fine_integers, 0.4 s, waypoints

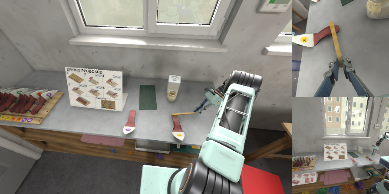R 518 -173 45, -26 54 -80, 97 14 -22, 13. Base. Head 6 49. Camera -2 143 761, 66 7 -75, 10 -99 0
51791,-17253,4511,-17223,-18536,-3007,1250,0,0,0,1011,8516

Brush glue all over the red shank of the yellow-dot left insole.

53049,-17734,4597,-17252,-18543,-3034,901,-3,10,0,982,8502
